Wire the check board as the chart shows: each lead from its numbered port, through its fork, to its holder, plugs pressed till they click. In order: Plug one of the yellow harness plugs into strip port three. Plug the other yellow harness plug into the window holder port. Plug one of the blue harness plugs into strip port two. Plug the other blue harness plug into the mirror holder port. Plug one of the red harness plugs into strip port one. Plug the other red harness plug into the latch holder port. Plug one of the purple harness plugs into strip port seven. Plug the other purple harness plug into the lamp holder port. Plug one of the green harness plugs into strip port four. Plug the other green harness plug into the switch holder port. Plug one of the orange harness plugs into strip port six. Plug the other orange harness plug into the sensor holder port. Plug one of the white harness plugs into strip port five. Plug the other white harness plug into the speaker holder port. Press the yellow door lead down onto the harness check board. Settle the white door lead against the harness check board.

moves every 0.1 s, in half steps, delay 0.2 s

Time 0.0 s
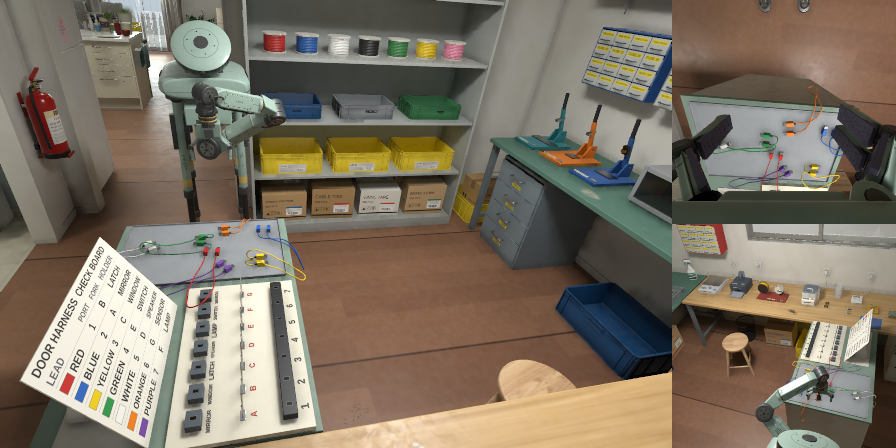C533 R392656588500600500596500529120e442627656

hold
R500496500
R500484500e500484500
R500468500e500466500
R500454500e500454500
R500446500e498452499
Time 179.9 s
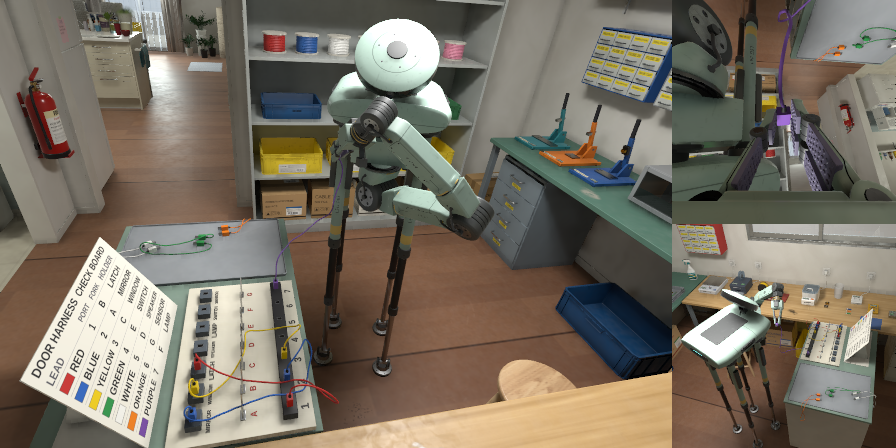C533 R517611505464565567411498455017e606632463

R609554449508456486500e586586604
R605558445501460486500e569568603
R604562440497458485500
R601562437494460485500e558510640
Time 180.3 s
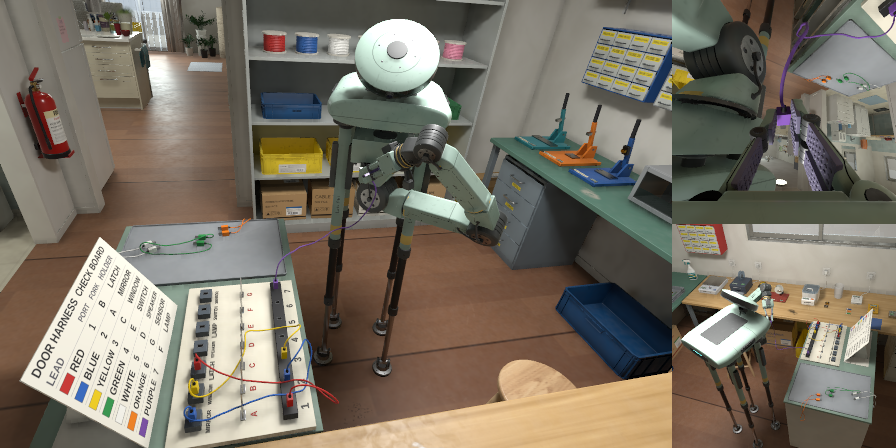C533 R540622495450564558430509429017e625650485

R601564434492460484500e551478655
R602566435492458481500e537460657
R602568435492458481500e518446645
R602564435495460481500e505430632
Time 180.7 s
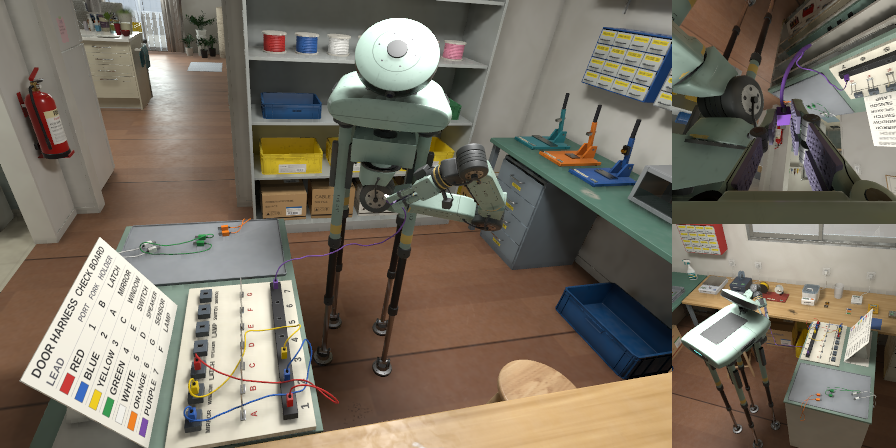C533 R560635481442572538456512411017e635649514

R601564437495460481500e491418611
R601564437496460479500e481406592
R601566440498460480500e481430559
R600564441499460482500
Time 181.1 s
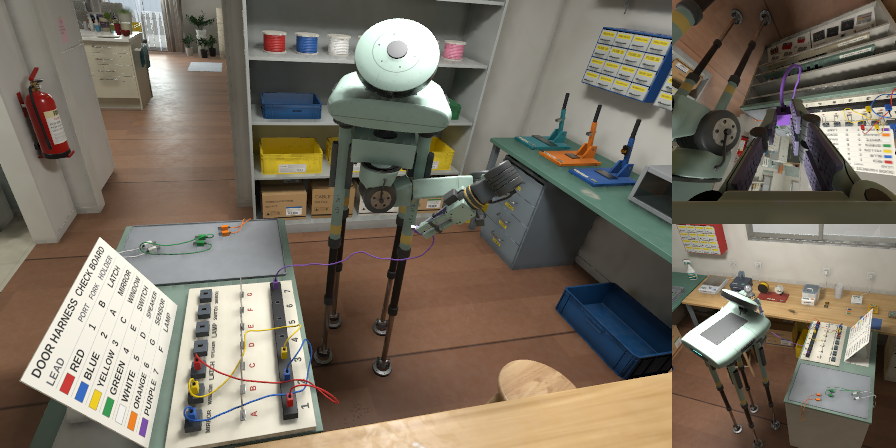C533 R580648468444580520485514402017e635633537

R591556447501464483500
R568544459501474486500
R545530472500482490500
R524516486
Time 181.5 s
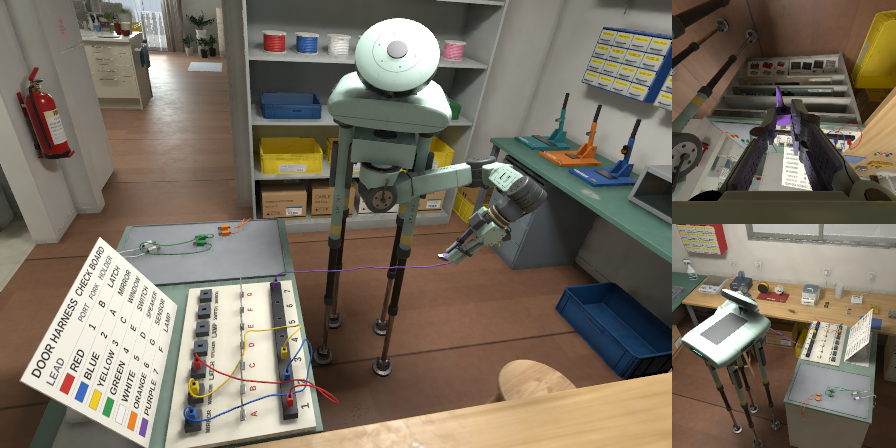C533 R598660457450586507512515402017e633629540

R512508494500496497500
hold
hold
hold
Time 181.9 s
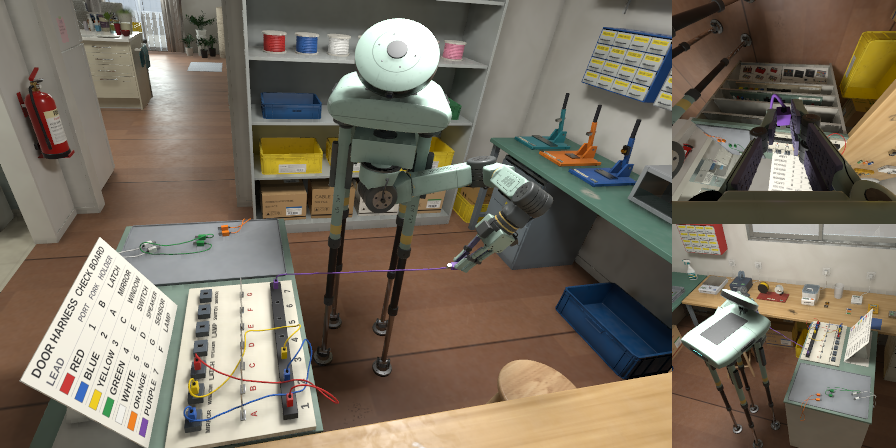C533 R601662456452587505517514402017e633629541

hold
hold
R501500498
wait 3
R483500505503504500500
R463504509504508501500
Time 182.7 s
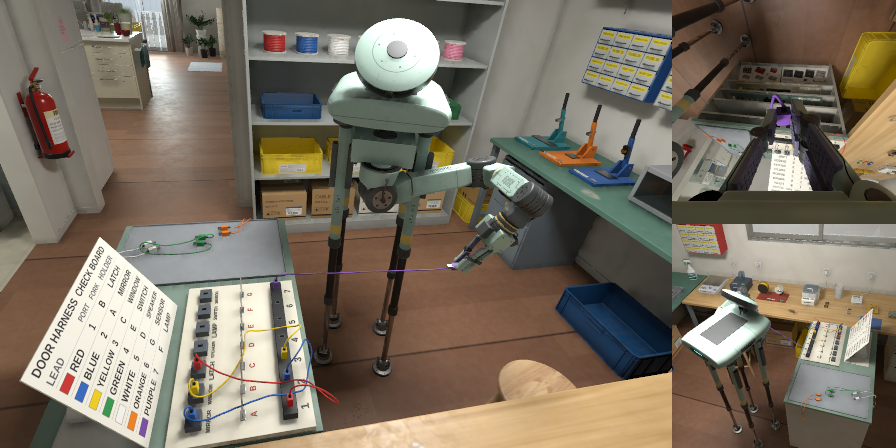C533 R601662455452587505517514402017e633629540

R434508516508512503500
R410510523509516505500
R389512527510520503500
R380512530513522503500
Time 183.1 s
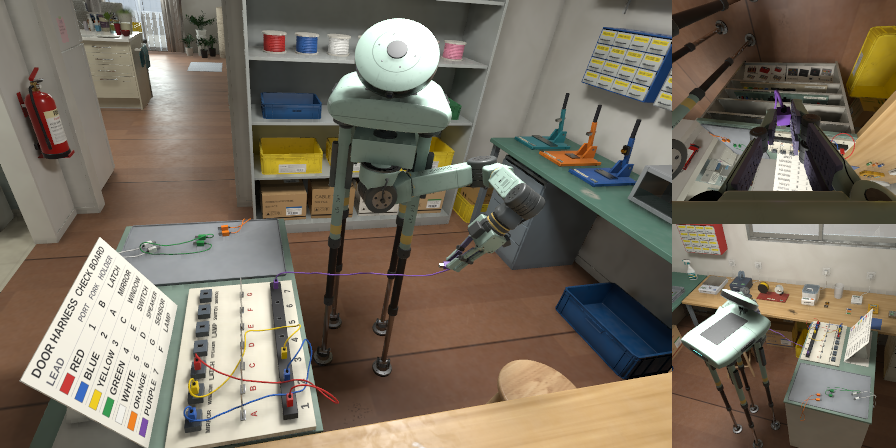C533 R591663458451586511510518402017e633628538

R376514532515522504500
R377514530513522506500e501498434
R376514532513522503500
R376514532513522503500
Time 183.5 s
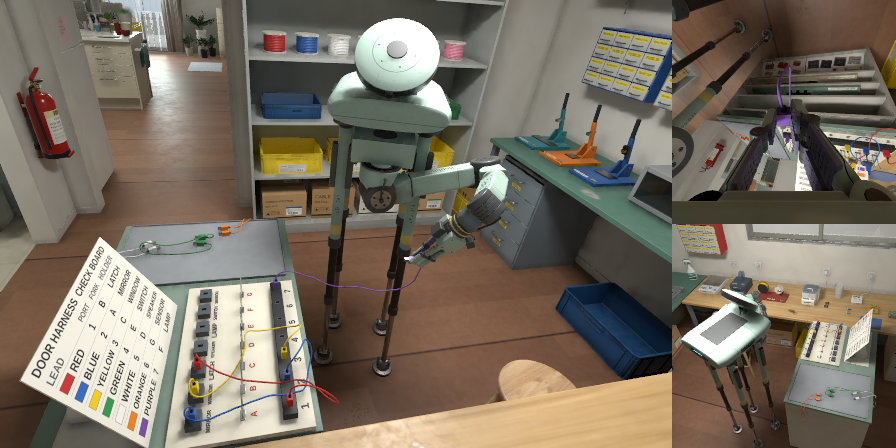C533 R566666464453584527494527404017e633626527

R373514532513522503500
R374514530513522503500
R374514530514522501500e460486374
R376514532513522500500e446492365
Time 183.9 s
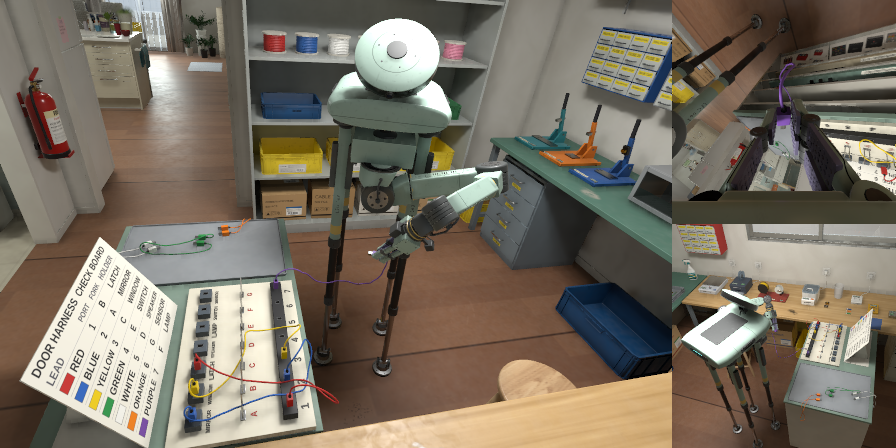C533 R540669471458580542479536409017e629622506

R377514530510524497500
R374516527508528496500
R375516523502534494500
R375516519493542492500e352484365
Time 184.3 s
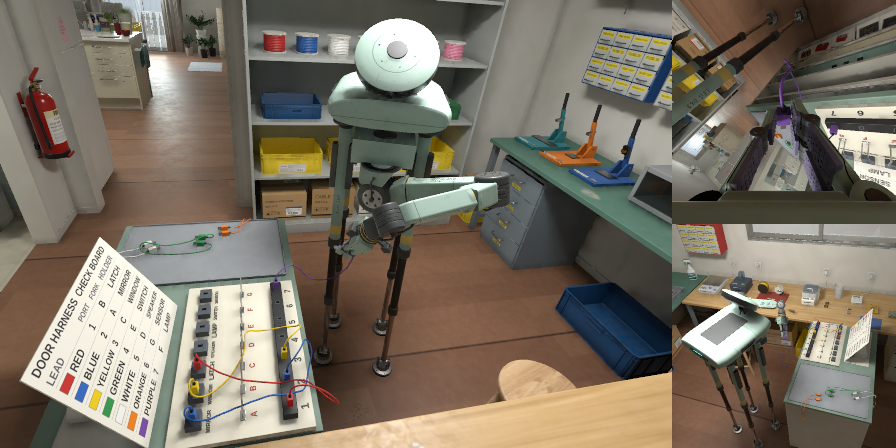C533 R514672477469577556464545418017e613618476

R379516514483550492500e334506374
R386518509475556490500e321510394
R402518501468558492500e332514423
R417514495464556497500e350500455
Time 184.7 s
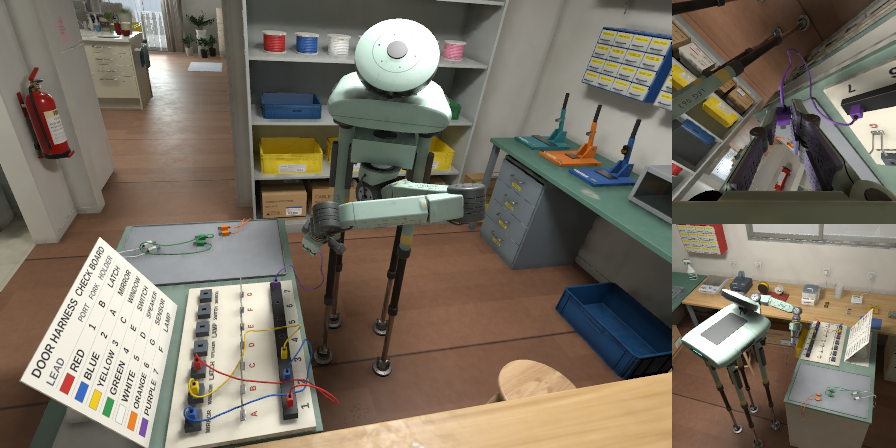C533 R489676481492582557442543431017e579618450

R431512491460554502500e373502473
R439512487456552504500e390498487
R443512485457552506500e408494496
R444510484457552509500e420504498
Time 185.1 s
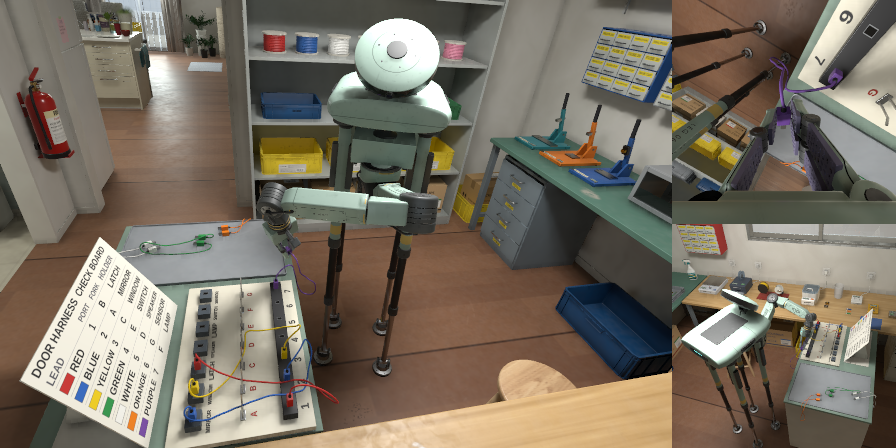C533 R473679480513594533418529450017e551619443

R443508485456552514500e433502501
R444510484458550518500e452492506
R456508478465554518500
R470508474478560515500
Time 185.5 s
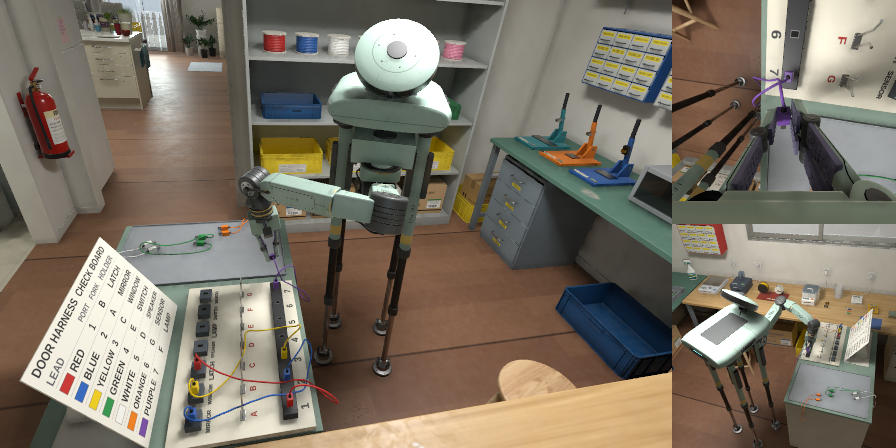C533 R461681477512599498403511478017e536618444

R485506468487564510500
R499506466495564506500
R505506465499566502500
R507506465500566500500
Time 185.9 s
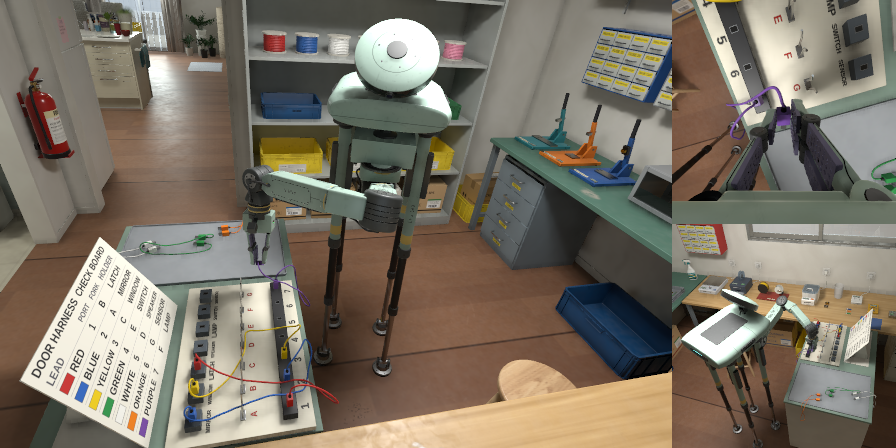C533 R456683472497598481402501520017e540620443

R509506463500568500500
R509506463499568502500
R510506465499566502500
R509506466500566500500e542524498
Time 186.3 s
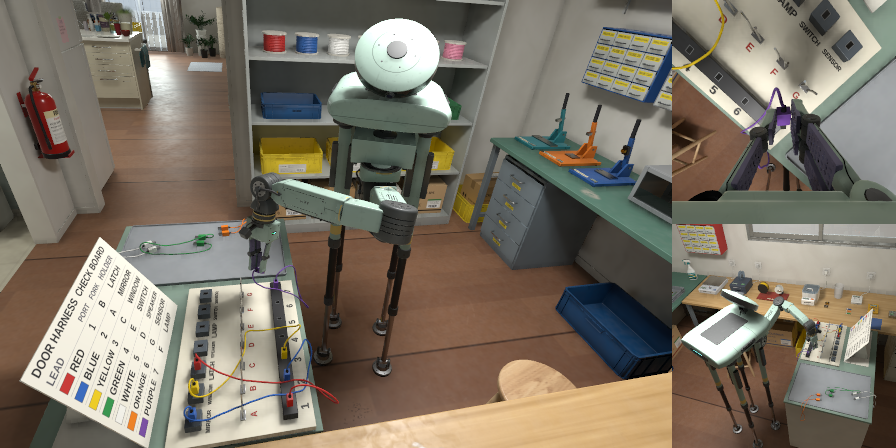C533 R457684464488598485423500564017e550627441

R508504468500562500500e536518500
R506504469500558500500e527526498
R506504477500546500500e520526498
R504504485500532500500e511518499
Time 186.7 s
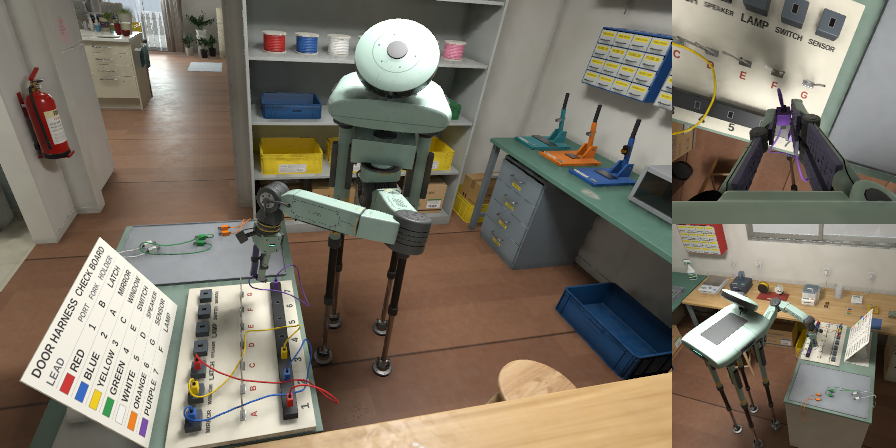C533 R459685457482598492460500591017e558632440

R501502493e506506499
R500500497500506500500
hold
hold
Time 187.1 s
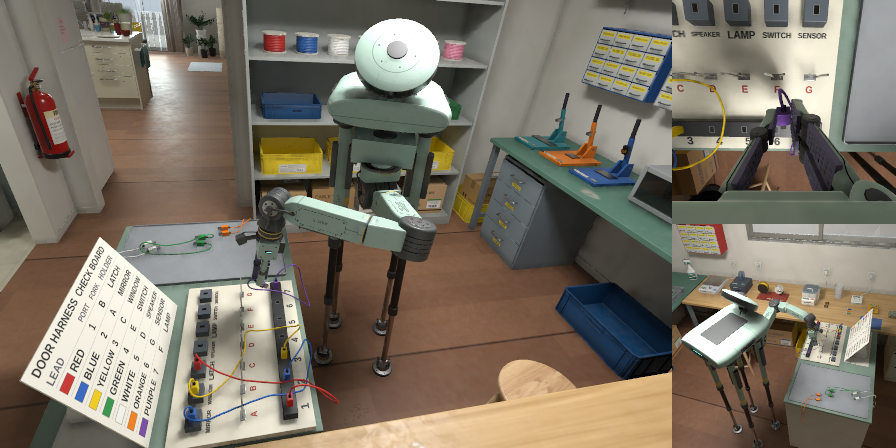C533 R460685454481598496478500598017e560635440

R502500484
R501500470
R482500465
R458502469
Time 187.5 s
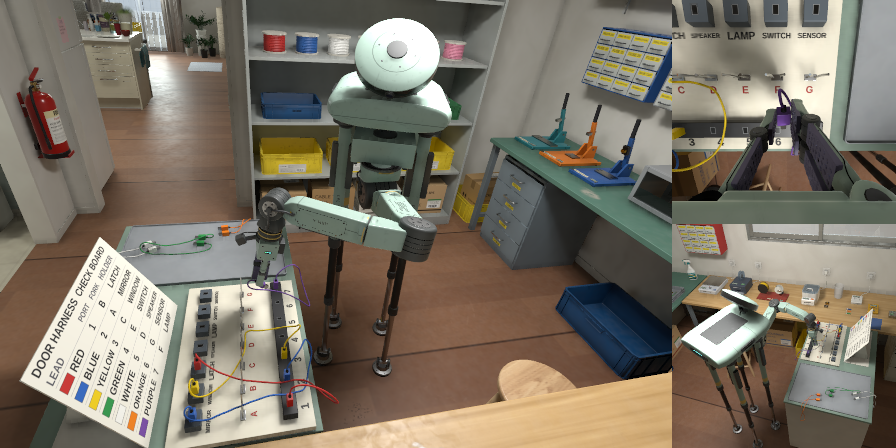C533 R460685452481598496479500598017e560635440

R442502480
R437500483
R437500486498500503500
R436504488
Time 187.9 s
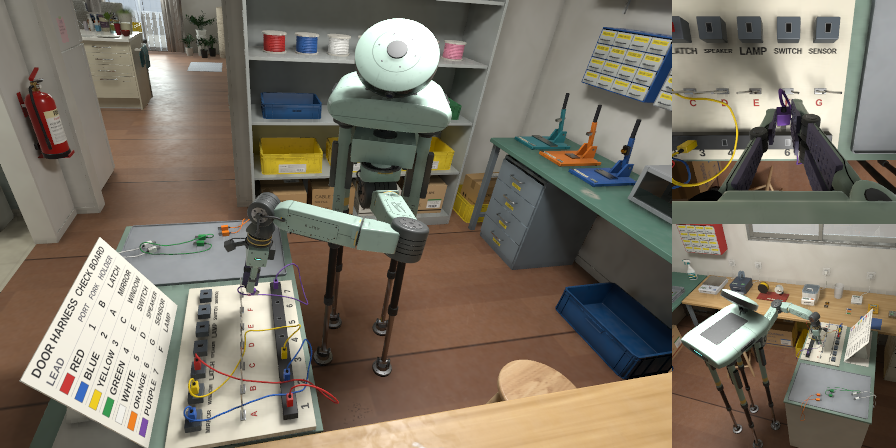C533 R451686447482598497479500598017e550635439

R443514488498500499500
R452528490499500494500
R465542493502500491500
R478550495502500488500
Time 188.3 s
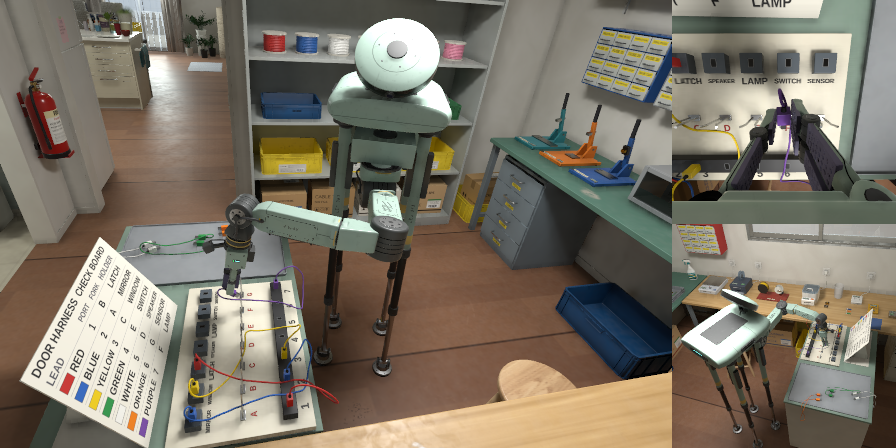C533 R438688444482598496479500598017e537636439

R484552495502498488500
R485550496502500491500
R490532490497502510500
R498508483492502532500
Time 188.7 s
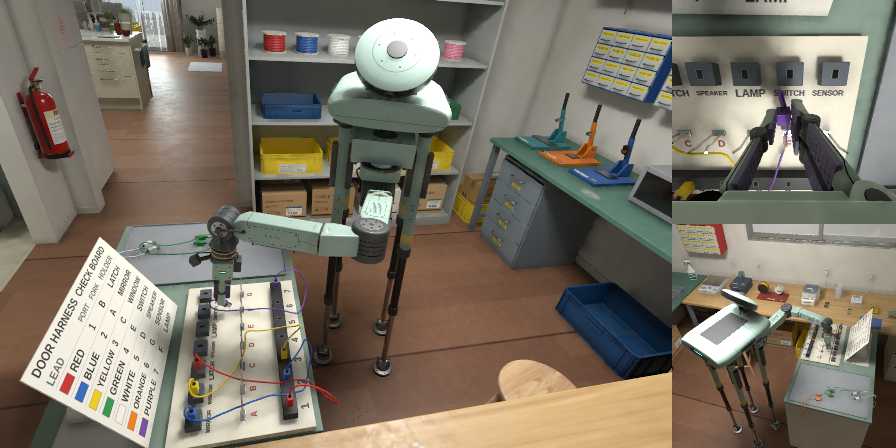C533 R433698443490600497479500598017e529640440

R505490478490502551500
R507482478490504561500
R507478475488504564500
R504476472489504563500e614582514
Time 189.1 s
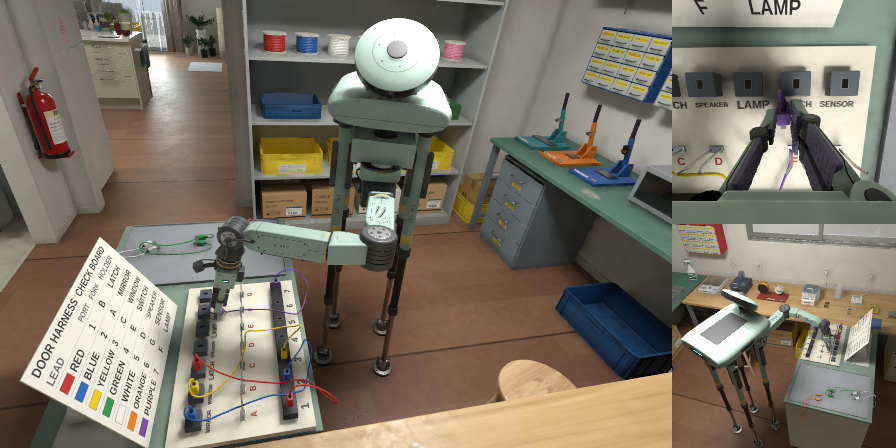C533 R433700439466594493480501598017e547646438

R490480464492508552500
R478488457496510538500
R474494456496508525500
R478498467498506516500
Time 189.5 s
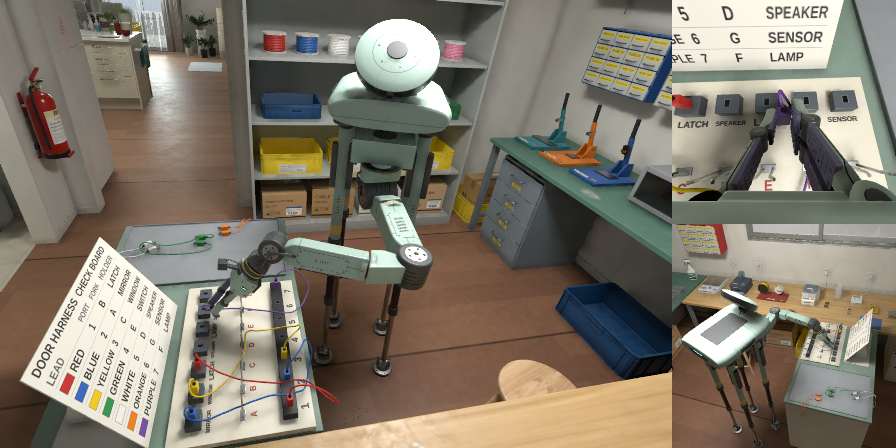C533 R432695433432572490485500599017e564661440

R486500479
hold
hold
hold
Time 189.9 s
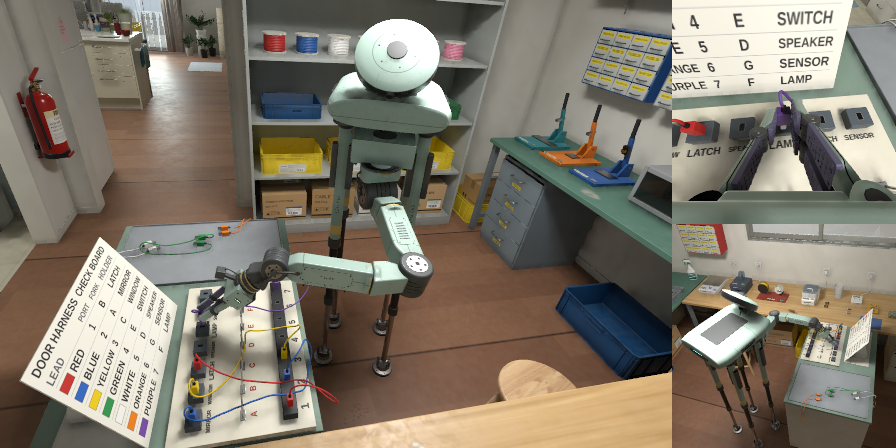C533 R428695427425565492489500599017e564665441

R500502500495498506500
R502504501492496514500
R500508503489492520500
R500510503487492520500
